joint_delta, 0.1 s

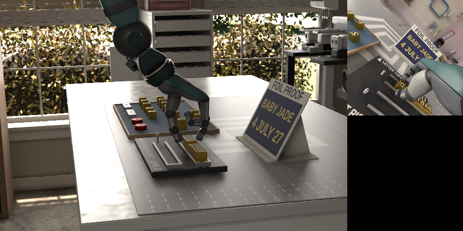R joints 90 75 85 -17 -1, 70 -607 46, -1 0 -100, 0 -100 0, 18, tips 15 24 124, 16 69 125, 6 43 72. Torso joints 969. Base. Camera -1070 -358 348, 96 -18 -22, -19 -98 -2

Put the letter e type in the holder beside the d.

R500489511501500499t500500500i500500500m500499502 B500500500
